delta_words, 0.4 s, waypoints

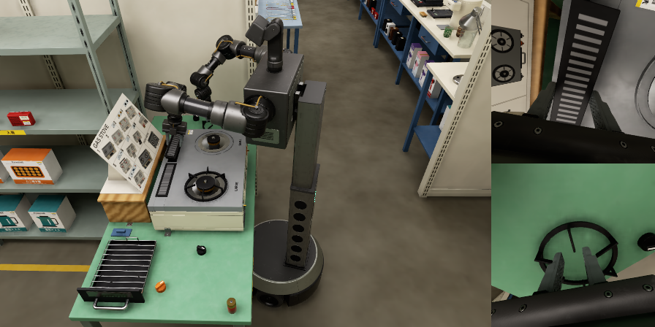R -256 1190 1789, 8 99 13, -84 0 54, 30. L -391 1062 1403, -17 98 -4, 98 17 -5, 53. Base. Camera 2120, -2 65 76, 100 4 0

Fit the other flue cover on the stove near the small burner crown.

R right 0 L right 1 down 7 away 1 close 10 B500500500
